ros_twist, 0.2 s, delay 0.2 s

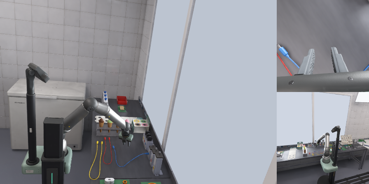R 120 -546 84, 32 -18 -93, -48 -88 1, 32. Base. Camera -1538 -220 1188, 92 -20 -35, -16 -98 13

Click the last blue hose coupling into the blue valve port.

twist: {linear: {x: 0.077, y: 0.155, z: -0.021}, angular: {x: 0.00, y: 0.02, z: 1.01}}
gripper: {position: 0.032}
cmd_vel: {linear: {x: 0.000, y: 0.000}, angular: {z: 0.00}}
